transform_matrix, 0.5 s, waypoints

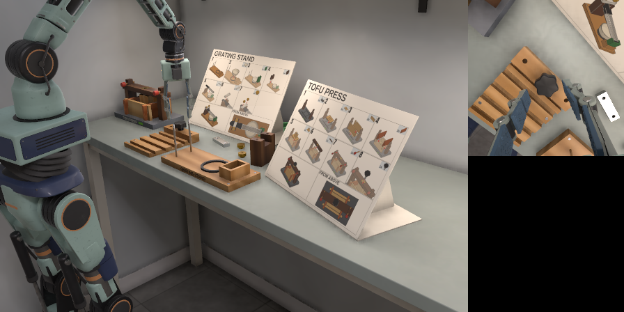R 531 -40 95, -1 0 -100, 74 -67 -1, 58. Base. Camera -738 -1237 612, 74 56 -37, 59 -81 -5
matrix: 0.668 0.744 -0.009 0.531 0.744 -0.668 0.004 -0.040 -0.003 -0.009 -1.000 0.095; gripper: 0.058
base: 0.000 0.000 0.000

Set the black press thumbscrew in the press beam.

matrix: 0.670 0.742 -0.006 0.534 0.742 -0.670 0.003 -0.038 -0.002 -0.007 -1.000 0.064
